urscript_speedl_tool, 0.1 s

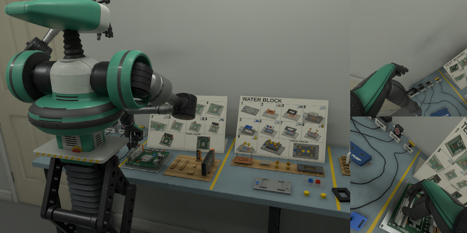R -250 655 1439, -7 98 -18, 35 19 92, 20, tips 15 28 125, 23 65 125, 6 61 122, -10 40 66, -22 39 59. L -360 134 1640, 0 100 0, -33 0 -94, 96, tips 15 12 123, 21 -106 124, 4 -106 125, -13 -107 122, -28 -104 102. Base. Camera 735, -2 33 94, 100 5 0

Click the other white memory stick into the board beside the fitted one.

speedl(in_tool([-0.008, 0.006, 0.026, 0.00, 0.00, 0.00]), a=5) # right
rq_move(194) # right
set_thumb([0.000, 0.000, 0.000]) # right
set_index([0.000, 0.000, 0.000]) # right
set_middle([0.000, 0.000, 0.000]) # right
set_ring([0.000, 0.000, 0.000]) # right
set_little([0.000, 0.000, 0.000]) # right
speedl(in_tool([0.000, 0.000, 0.000, 0.00, 0.00, 0.00]), a=5) # left
rq_move(0) # left
set_thumb([0.000, 0.000, 0.000]) # left
set_index([0.000, 0.000, 0.000]) # left
set_middle([0.000, 0.000, 0.000]) # left
set_ring([0.000, 0.000, 0.000]) # left
set_little([0.000, 0.000, 0.000]) # left
set_base([0.000, 0.000, 0.00])
